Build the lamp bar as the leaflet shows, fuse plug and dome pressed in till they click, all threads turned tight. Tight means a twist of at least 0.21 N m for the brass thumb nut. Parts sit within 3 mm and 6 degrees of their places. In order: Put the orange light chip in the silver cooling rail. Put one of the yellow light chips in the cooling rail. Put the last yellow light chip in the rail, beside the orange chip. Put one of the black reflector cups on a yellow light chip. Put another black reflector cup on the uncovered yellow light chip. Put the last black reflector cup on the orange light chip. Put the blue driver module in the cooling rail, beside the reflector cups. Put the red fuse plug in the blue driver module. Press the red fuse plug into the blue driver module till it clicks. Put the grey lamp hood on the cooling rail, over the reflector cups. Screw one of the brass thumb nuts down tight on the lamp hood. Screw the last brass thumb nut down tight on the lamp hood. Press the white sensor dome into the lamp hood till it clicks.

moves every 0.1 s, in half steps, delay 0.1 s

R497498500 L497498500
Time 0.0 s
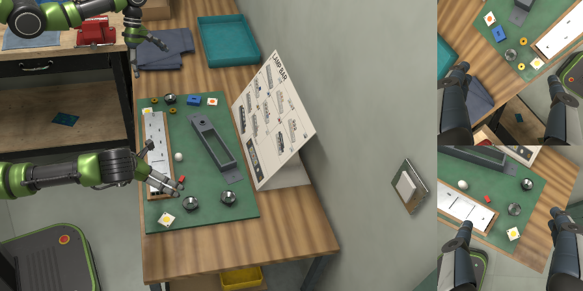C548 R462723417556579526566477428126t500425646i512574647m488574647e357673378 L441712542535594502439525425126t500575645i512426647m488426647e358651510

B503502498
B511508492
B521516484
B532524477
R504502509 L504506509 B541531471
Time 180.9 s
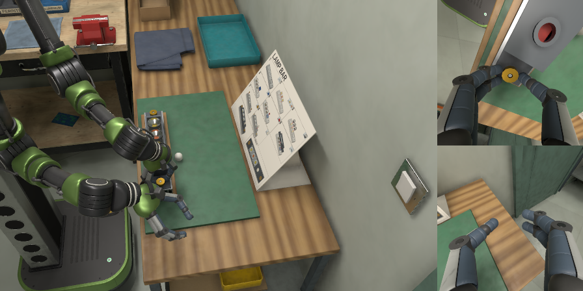C548 R480719377577558473467500406040t500471646i512528647m488528646e361703425 L457749434500600500582500557026t500522645i512479646m488479647e385690488

hold
Lt500495500i500504500m500505500
L498500501
Lt500499500i500504500m500505500
Lt500501500i500501500m500504500
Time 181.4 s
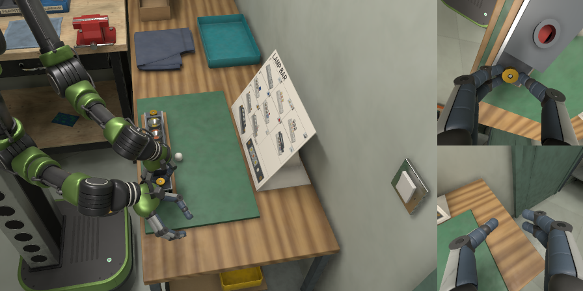C548 R480719378577558473467500406040t500471646i512528647m488528646e361703425 L457749434500600500582500558021t500520646i512481647m488482647e385690488

Lt500486495i500510497m500509497
Lt500473487i500519492m500517492
Lt500468483i500523490m500520490
Lt500467481i500524488m500522489
L496498501500508500500t500467481i500526488m500523489
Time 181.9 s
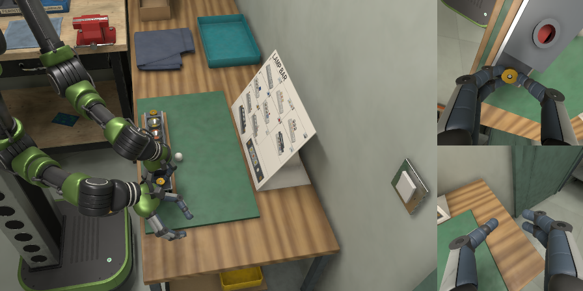C548 R480719378577558473467500406040t500471646i512528647m488528646e361703425 L458749434500600500582500557015t500517644i512483646m488487645e385690488

L496498501500522500500
L496498501500534500500
L496498501500544500500
L496496501499546498500
L498496501499548498500
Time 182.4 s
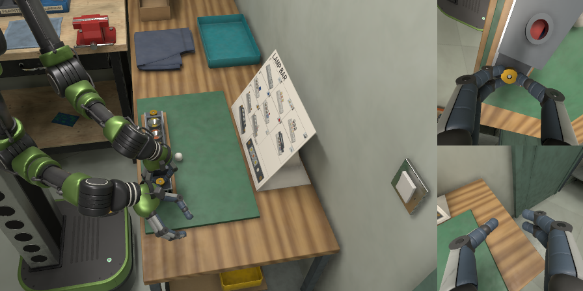C548 R480719378577558473467500406040t500471646i512528647m488528646e361703425 L457749434499600500591501542015t500517644i512483646m488487645e383692491

L498496501500544497500
L498498501502534499500
L498498501502526499500
L498498501500520500500
L498496501499518498500
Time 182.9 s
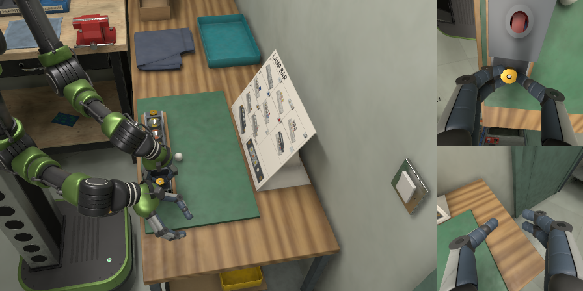C548 R480719378577558473467500406040t500471646i512528647m488528646e361703425 L457749434500600500598500519015t500517644i512483646m488487645e381694494

L498498501500498500500
hold
hold
hold
Lt500469483i500527487
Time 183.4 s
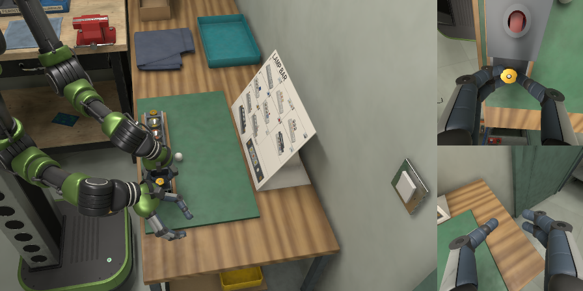C548 R480719378577558473467500406040t500471646i512528647m488528646e361703425 L457749434499600501598501519015t500517644i512483646m488487645e382693494

Lt500474487i500522490m500519491
Lt500490496i500509497m500507497
L497496502t500501500i500499500m500499500
Lt500502500i500498500m500498500
L497494502t500503500i500498500m500497500
Lt500502500i500498500
L498492501i500498500m500498500
R496494505 L498486501
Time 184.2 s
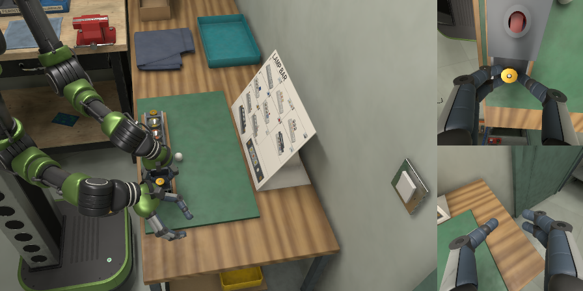C548 R480719378577558473467500406040t500471646i512528647m488528646e361703425 L457749434499600500598501519023t500521644i512479646m488483646e382694494

R495488511501498502500 L498472501t500499500
R495482524502494506500 L499440508496496501500
R494478536503490510500 L500408517487488502500t500501500m500497500
R492478557505486516500 L502398543467466506500t500502501i500499500m500496501
R490482574506482523500 L503412572448442510500t500503501
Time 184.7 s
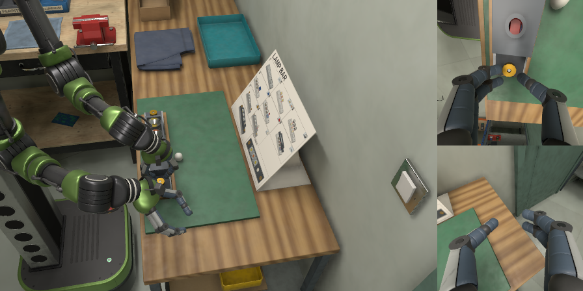C548 R479717381576561476470500405040t500471646i512528647m488528646e361703424 L458738435499600497597502522025t500521644i512478646m488480646e382694496

R487486591507478527500 L503442596435422515500
R487490598507476530500 L505466605427414518500
R486494604505474531500 L503484606425410520500t500501500m500499500
R486496604505474531500 L502494602427408518500
R486496604504474532500 L501500600430406519500
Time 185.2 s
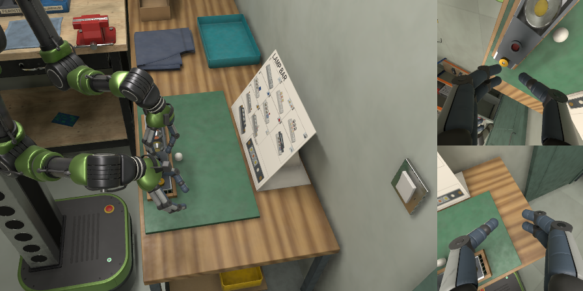C548 R477715400565575490485500401040t500471646i512528647m488528646e364703420 L459729452503587452572532562029t500523645i512477646m488478647e373701513

R486496604504474532500 L500502599430406519500
R486496604502474533500 L500504599430406519500
R488496605502474533500 L500504599431406521500
R488498605499474533500 L501504596432404522500
R488500605499474533500 L499502594430404523500
